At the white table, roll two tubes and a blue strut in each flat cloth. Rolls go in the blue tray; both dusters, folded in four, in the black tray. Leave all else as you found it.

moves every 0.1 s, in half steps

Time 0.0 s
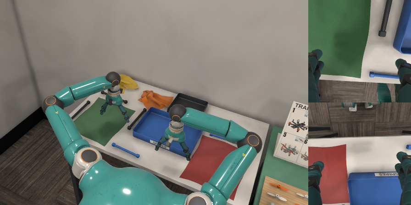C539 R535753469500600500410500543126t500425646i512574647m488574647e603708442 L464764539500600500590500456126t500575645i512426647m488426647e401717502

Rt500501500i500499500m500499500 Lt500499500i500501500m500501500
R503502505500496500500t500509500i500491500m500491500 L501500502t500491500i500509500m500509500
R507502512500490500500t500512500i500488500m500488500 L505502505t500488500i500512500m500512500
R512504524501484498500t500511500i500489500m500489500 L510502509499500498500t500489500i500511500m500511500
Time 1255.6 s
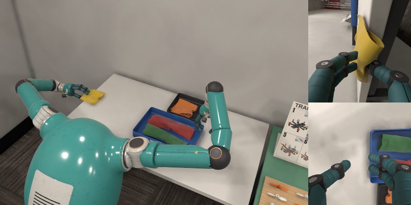C539 R575744498500600500410500544032t500475645i512524647m488524647e571712428 L413790615597507476493600502007t500514645i512491647m488490647e343744568

L500502500t500495500i500506500m500506500
L500502500t500495500i500507499m500506500
Lt500494500m500507500
Lt500497499i500504498m500503499
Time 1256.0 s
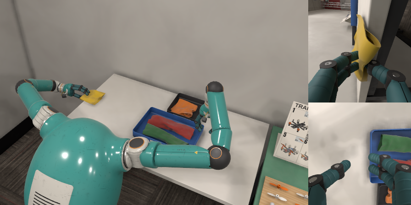C539 R575744498500600500410500544032t500475645i512524647m488524647e571712428 L413790615597507476493600502001t500512647i512494648m488493648e343744568

Lt500486494i500513495m500511495
Lt500476488i500521490m500519490
Lt500471483i500526486m500524487
Lt500471483
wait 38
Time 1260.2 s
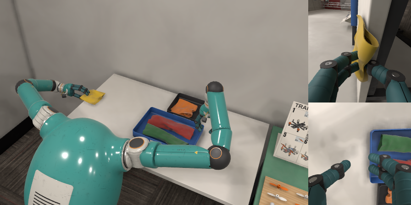C539 R575744497500600500410500544032t500475645i512524647m488524647e571712428 L413790615597507476493600502000t500511647i512494648m488495647e343744568

L500492500
L498484501
L498478501502502501500
L500474500
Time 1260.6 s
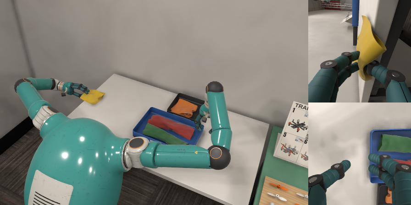C539 R575744498500600500410500544032t500475645i512524647m488524647e571712428 L413786616597508476493600502000t500511646i512495648m488495647e342742568

L502470501
L502470499
L505468497501500502500
L507466496501500504500
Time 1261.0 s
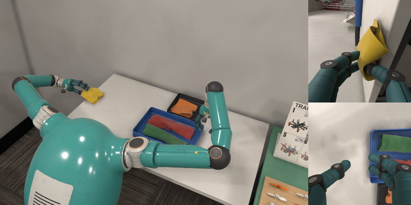C539 R575744498500600500410500544032t500475645i512524647m488524647e571712428 L414780615597509476492600503000t500511646i512495648m488495647e340738566

L507464496
L507466496499500502500
L512464493501496502500
L515464492501494502500
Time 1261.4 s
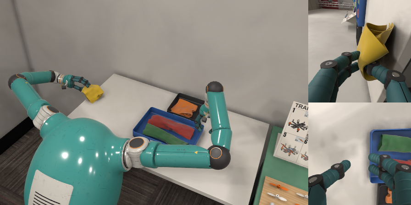C539 R575744498500600500410500544032t500475645i512524647m488524647e571712428 L416772614597511478490599503000t500511646i512495648m488495647e338733564

L517464492501492502500
L521466493499492502500
L523466492499492502500
L526468491499492502500
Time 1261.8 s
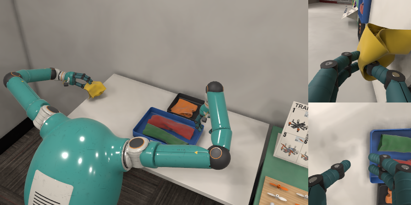C539 R575744498500600500410500544032t500475645i512524647m488524647e571712428 L420765612598513483488599502000t500511646i512495648m488495647e335727560

L527472491501492502500
L527476491501490502500
L527478491499488502500
L527478491499488502500
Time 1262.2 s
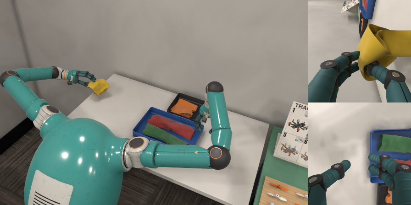C539 R575744498500600500410500544032t500475645i512524647m488524647e571712428 L427760611599514491486599502000t500511646i512495648m488495647e332723557

L527482491499488502500
L527484491499488502500
L529486492499488502500
L529486492499490502500
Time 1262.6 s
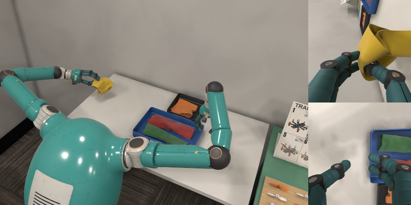C539 R575744498500600500410500544032t500475645i512524647m488524647e571712428 L433756609599516499484599500000t500511646i512495648m488495647e331721555

L527490493499490502500
L524492494501492502500
L523494494501492502500
L520494495500494500500
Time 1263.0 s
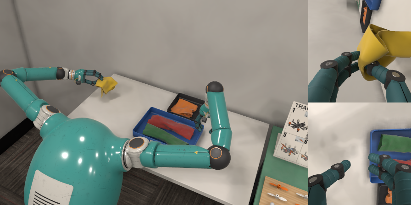C539 R575744498500600500410500544032t500475645i512524647m488524647e571712428 L438755608598517506483598500000t500511646i512495648m488495647e331720554

L511496497500496500500
hold
hold
hold
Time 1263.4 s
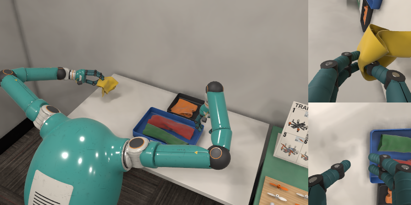C539 R575744498500600500410500544032t500475645i512524647m488524647e571712428 L439754608598517507483598499000t500511646i512495648m488495647e331720554

hold
hold
hold
hold
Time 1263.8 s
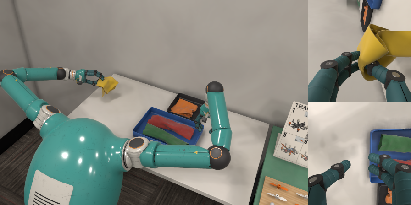C539 R575744498500600500410500544032t500475645i512524647m488524647e571712428 L439754608598517507483598499000t500511646i512495648m488495647e331720554

hold
hold
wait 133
L503498505501504504500
L505496512503506511500
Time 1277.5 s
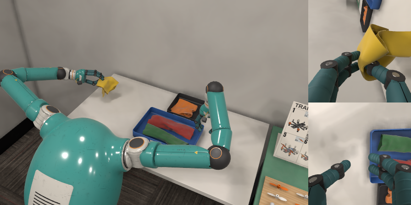C539 R575744497500600500410500544032t500475645i512524647m488524647e571712428 L439754608598518506481598500000t500511646i512495648m488495647e331720554

L508494517506508516500
L510494517505510518500
L511492520507512521500
L510492522507512521500e526498526
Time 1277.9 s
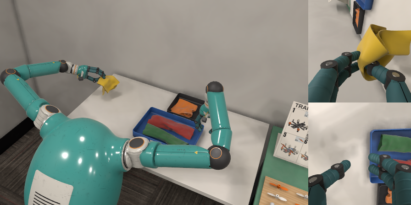C539 R575744497500600500410500544032t500475645i512524647m488524647e571712428 L441753612595531500469595506000t500511647i512495648m488495647e334721559

L510492524508512523500
L510492524507512525500
L511492526507514525500
L513492527509514526500
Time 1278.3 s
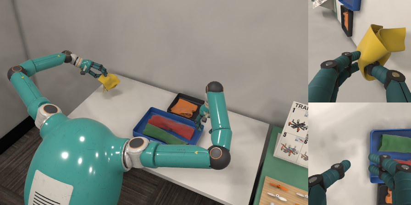C539 R575744497500600500410500544032t500475645i512524647m488524647e571712428 L443752617588547493454588515000t500511647i512495648m488495647e341720565

L513492527509516527500
L513492527509514527500
L513494527511510528500
L514494525512508530500
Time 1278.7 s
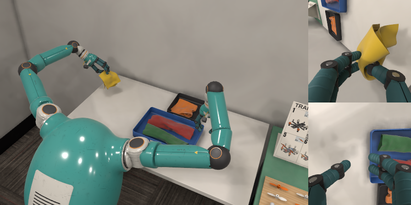C539 R575744498500600500410500544032t500475645i512524647m488524647e571712428 L445751622577562488442577525000t500511647i512496648m488496647e353719572

L514494525512504530500
L514494525512500530500
L512494522515500529500
L512494522515500529500
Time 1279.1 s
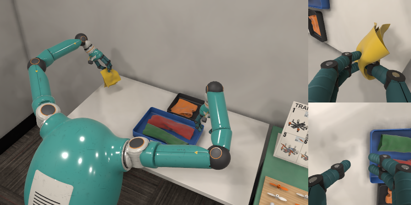C539 R575744498500600500410500544032t500475645i512524647m488524647e571712428 L448750628559580494426557535000t500511647i512496648m488496647e363714576

L510496522513500529500
L510496522513498527500
L509496519513498527500
L510496517512500524500
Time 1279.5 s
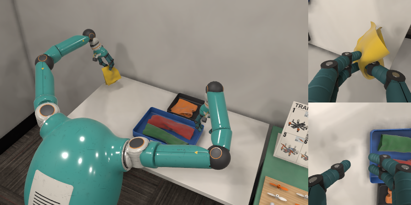C539 R575744498500600500410500544032t500475645i512524647m488524647e571712428 L449749632544590502417540539000t500511647i512496648m488496647e373710578

L510498517510500522500
L508498517511500520500
L506500514509500519500
L507498510506500514500
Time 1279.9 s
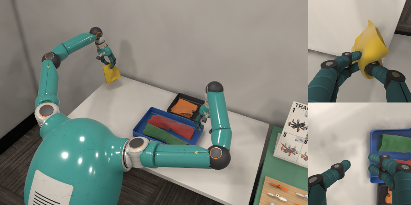C539 R575744498500600500410500544032t500475645i512524647m488524647e571712428 L451749636528596509412522542000t500511647i512496648m488496647e382708579

L505500505504500509500
L499500502
L500500500502500501500
hold
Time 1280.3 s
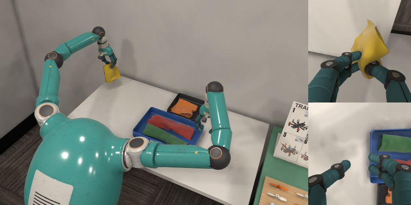C539 R575744498500600500410500544032t500475645i512524647m488524647e571712428 L451749637524596511411517542000t500511647i512496648m488496647e384707579

L500500500
hold
hold
hold
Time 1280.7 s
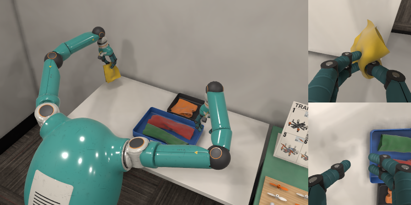C539 R575744498500600500410500544032t500475645i512524647m488524647e571712428 L451749637524596512411517542000t500511647i512496648m488496647e384707579

R498500501
B500498500
R495500503
R495500503 B500497500
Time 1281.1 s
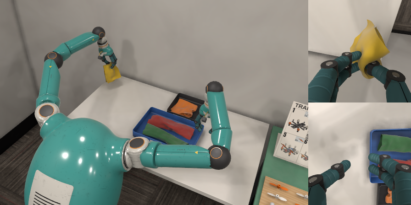C539 R575744498500600500410500544032t500475645i512524647m488524647e571712428 L452749637524596511411517542000t500511647i512496648m488496647e385707579

R493500504 B500496500
R493500504 B500495500
R493500504 B500495500
R488500505 B500494500
